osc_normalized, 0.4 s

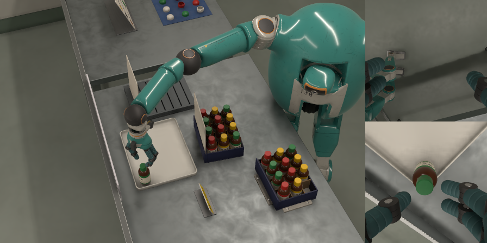R 509 -606 151, -1 0 -100, 29 96 0, 33, tips 0 -26 145, 12 24 147, -12 24 147. L 296 483 287, 0 0 -100, 100 9 0, 90, tips 0 54 146, 12 -53 147, -12 -53 147. Base. Camera 1572 -209 1619, -64 -15 -75, -18 98 -4

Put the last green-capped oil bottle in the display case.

[-0.001, -0.015, -0.085, 0.000, 0.000, 0.000, 0.47, 0.000, 0.000, 0.000, 0.000, 0.000, 0.000, 0.000, 0.000, 0.000, 0.000, 0.000, 0.000, 0.000, 0.000, 0.000, -0.43, 0.000, 0.000, 0.000, 0.000, 0.000, 0.000, 0.000, 0.000, 0.000, 0.000, 0.000, 0.000]
